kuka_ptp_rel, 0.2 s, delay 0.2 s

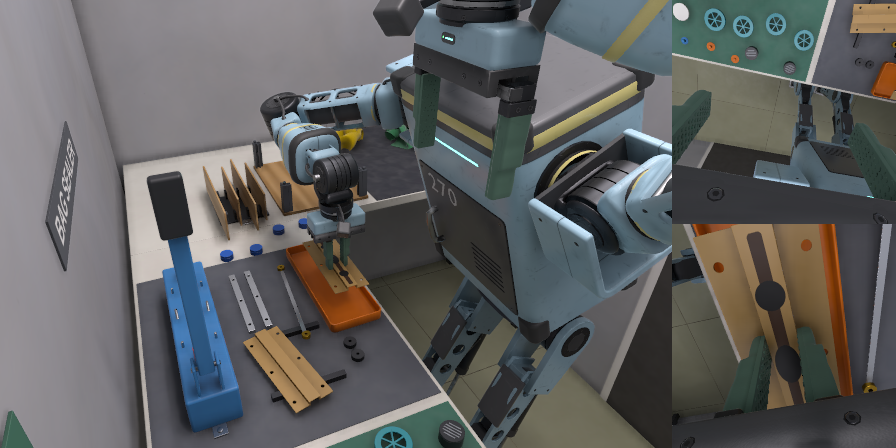R joints 94 44 -94 141 72 -89 6, 283 -155 913, 0 0 -100, 100 2 0, 23. L joints 170 52 -105 100 134 -115 54, 334 289 1344, 0 0 -100, 0 -100 0, 110. Torso joints 465. Base. Camera 592 634 1529, -31 -79 -53, -93 37 -1

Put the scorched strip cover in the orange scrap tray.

R: PTP_REL {A1 -2.56, A2 -0.30, A3 -1.98, A4 -2.07, A5 -3.97, A6 1.76, A7 -1.19}
R: GRIP(19.7)
